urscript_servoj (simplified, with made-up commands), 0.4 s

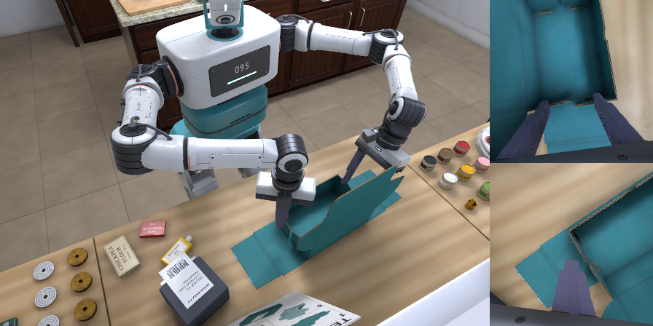R joints 105 28 -102 89 -77 86 -76, 493 -125 95, 0 0 -100, 71 70 0, 0. L joints 94 35 -93 81 -73 79 -49, 531 121 82, -2 -30 -95, -100 6 0, 72. Torso joints 342. Base. Camera 802 -448 826, -54 37 -75, 58 82 -1
right: servoj([1.8246, 0.4930, -1.7809, 1.5562, -1.3433, 1.4929, -1.3185])
right: rq_move(255)
left: servoj([1.6426, 0.6080, -1.6149, 1.4118, -1.2789, 1.3709, -0.8484])
left: rq_move(112)
set_torso([0.342])
set_base([0.000, 0.000, 0.0000])

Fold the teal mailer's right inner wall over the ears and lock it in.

right: servoj([1.8331, 0.6378, -1.8073, 1.6255, -1.3650, 1.4886, -1.1549])
right: rq_move(252)
left: servoj([1.6228, 0.5980, -1.6296, 1.4000, -1.2862, 1.3660, -0.8522])
left: rq_move(110)
set_torso([0.341])
set_base([0.000, 0.000, -0.0001])
